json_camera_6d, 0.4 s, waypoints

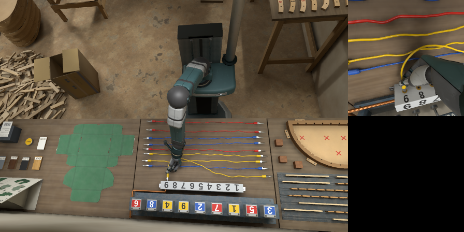R -34 341 1339, -58 80 14, 61 32 73, 0, tips 16 40 126, 17 54 126, 6 43 71. Base. Camera 1388, -14 -37 -92
{"arm": {"position": [-0.034, 0.341, 1.339], "rotation": [-0.536, -0.509, 0.674, 0.611, 0.318, 0.725], "gripper": 0.000, "thumb": [0.016, 0.040, 0.126], "index": [0.017, 0.054, 0.126], "middle": [0.006, 0.043, 0.071]}, "base": [0.000, 0.000, 0.000]}

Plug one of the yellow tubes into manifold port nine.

{"arm": {"position": [-0.037, 0.356, 1.331], "rotation": [-0.540, -0.504, 0.674, 0.614, 0.311, 0.725], "gripper": 0.000, "thumb": [0.018, 0.074, 0.112], "index": [0.022, 0.024, 0.111], "middle": [0.006, 0.043, 0.066]}, "base": [0.000, 0.000, 0.001]}
